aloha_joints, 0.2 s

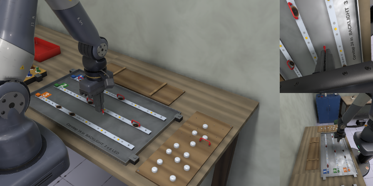R joints 2 32 119 0 29 -91, 369 -8 56, 1 0 -100, -100 1 -1, 2. Torso joints 533. Base. Camera -195 -599 640, 67 50 -55, 60 -80 1
[0.026, 0.556, 2.073, -0.002, 0.498, -1.585, 0.01, 0.533, 0.000, 0.000, 0.000]

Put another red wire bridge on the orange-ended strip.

[-0.128, 0.535, 2.121, 0.008, 0.471, -1.440, 0.00, 0.533, 0.000, 0.000, 0.000]
